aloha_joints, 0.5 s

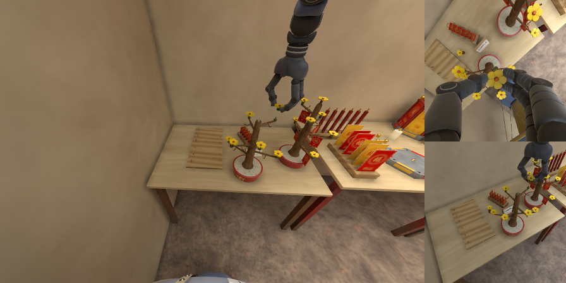R joints 144 36 -129 112 -74 34 -66, 696 -250 449, 5 -4 -100, -74 -67 -1, 27, tips 0 -25 176, 15 24 178, -15 25 178. Torso joints 556. Base. Head 3 41. Camera 139 -1 720, 75 4 -66, 5 -100 0
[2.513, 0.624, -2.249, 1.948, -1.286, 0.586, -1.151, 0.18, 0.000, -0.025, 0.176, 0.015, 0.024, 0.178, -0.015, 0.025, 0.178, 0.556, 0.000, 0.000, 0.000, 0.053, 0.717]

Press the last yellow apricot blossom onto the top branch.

[2.491, 0.625, -2.264, 2.025, -1.248, 0.445, -1.056, 0.08, 0.000, -0.014, 0.173, 0.015, 0.015, 0.175, -0.015, 0.016, 0.175, 0.554, 0.000, 0.000, 0.000, 0.052, 0.717]
